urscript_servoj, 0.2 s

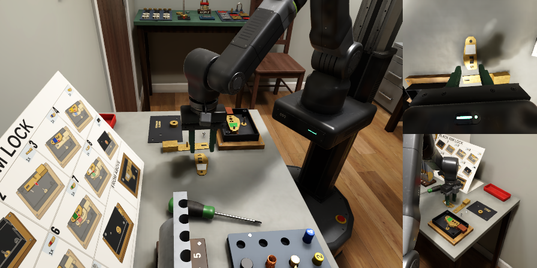R joints -5 47 82 0 51 124, 591 -17 38, -1 0 -100, 87 -48 -1, 41. Torso joints 415. Base. Camera 942 434 489, -50 -65 -58, -81 59 3
servoj([-0.0887, 0.8140, 1.4353, 0.0067, 0.8952, 2.1611])
rq_move(159)
set_torso([0.415])
set_base([0.000, 0.000, 0.0000])

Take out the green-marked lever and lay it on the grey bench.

servoj([-0.0821, 0.7477, 1.4528, 0.0066, 0.9447, 2.1548])
set_base([0.000, 0.000, 0.0001])
